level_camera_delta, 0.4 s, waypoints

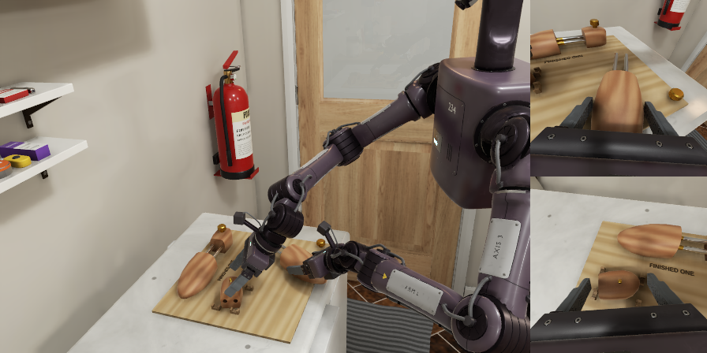R -124 680 895, -66 75 3, 4 0 100, 92. L 58 718 994, -55 50 66, 77 0 64, 84. Base. Camera 752, -3 42 91, 100 7 0

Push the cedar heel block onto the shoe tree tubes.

R494518500500500500500 L500500500500499500490 B499500500
